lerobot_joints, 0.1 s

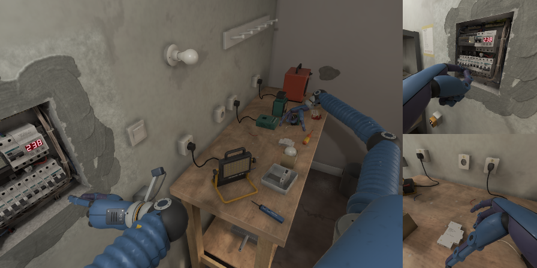R joints 87 101 -81 53 141 -88 -35, 372 -1007 99, 0 61 -79, 100 0 0, 84, tips 15 -27 138, 15 111 142, 6 33 83, -9 30 74. L joints 132 38 -98 131 45 -101 152, 648 60 381, 80 -29 -53, -52 -78 -36, 0, tips 34 -90 107, 29 -119 142, 6 -31 68, -9 -29 62. Torso joints 283. Camera 190 251 846, 47 -69 -55, -85 -53 -6
{"right_j1.pos": 87.1, "right_j2.pos": 100.6, "right_j3.pos": -81.0, "right_j4.pos": 53.2, "right_j5.pos": 141.4, "right_j6.pos": -88.0, "right_j7.pos": -34.8, "right_grip.pos": 72, "right_thumb_x.pos": 14.7, "right_thumb_y.pos": -27.0, "right_thumb_z.pos": 138.4, "right_index_x.pos": 15.0, "right_index_y.pos": 110.9, "right_index_z.pos": 142.4, "right_middle_x.pos": 6.4, "right_middle_y.pos": 33.4, "right_middle_z.pos": 83.4, "right_ring_x.pos": -8.6, "right_ring_y.pos": 30.5, "right_ring_z.pos": 74.0, "left_j1.pos": 132.1, "left_j2.pos": 37.5, "left_j3.pos": -98.3, "left_j4.pos": 131.1, "left_j5.pos": 45.0, "left_j6.pos": -101.3, "left_j7.pos": 152.1, "left_grip.pos": 0, "left_thumb_x.pos": 34.4, "left_thumb_y.pos": -89.8, "left_thumb_z.pos": 106.8, "left_index_x.pos": 29.5, "left_index_y.pos": -118.6, "left_index_z.pos": 142.2, "left_middle_x.pos": 5.6, "left_middle_y.pos": -30.6, "left_middle_z.pos": 67.6, "left_ring_x.pos": -9.2, "left_ring_y.pos": -28.9, "left_ring_z.pos": 61.6, "t1.pos": 282.7}

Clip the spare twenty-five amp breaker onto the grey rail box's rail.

{"right_j1.pos": 87.1, "right_j2.pos": 100.6, "right_j3.pos": -81.0, "right_j4.pos": 53.2, "right_j5.pos": 141.4, "right_j6.pos": -88.0, "right_j7.pos": -34.8, "right_grip.pos": 73, "right_thumb_x.pos": 14.8, "right_thumb_y.pos": -27.3, "right_thumb_z.pos": 138.3, "right_index_x.pos": 15.4, "right_index_y.pos": 110.6, "right_index_z.pos": 142.7, "right_middle_x.pos": 6.7, "right_middle_y.pos": 34.1, "right_middle_z.pos": 80.6, "right_ring_x.pos": -8.8, "right_ring_y.pos": 31.5, "right_ring_z.pos": 70.8, "left_j1.pos": 132.1, "left_j2.pos": 37.5, "left_j3.pos": -98.3, "left_j4.pos": 131.1, "left_j5.pos": 45.0, "left_j6.pos": -101.3, "left_j7.pos": 152.1, "left_grip.pos": 0, "left_thumb_x.pos": 34.9, "left_thumb_y.pos": -90.3, "left_thumb_z.pos": 106.5, "left_index_x.pos": 29.5, "left_index_y.pos": -118.5, "left_index_z.pos": 142.2, "left_middle_x.pos": 5.8, "left_middle_y.pos": -30.4, "left_middle_z.pos": 68.3, "left_ring_x.pos": -9.1, "left_ring_y.pos": -28.1, "left_ring_z.pos": 62.4, "t1.pos": 282.7}
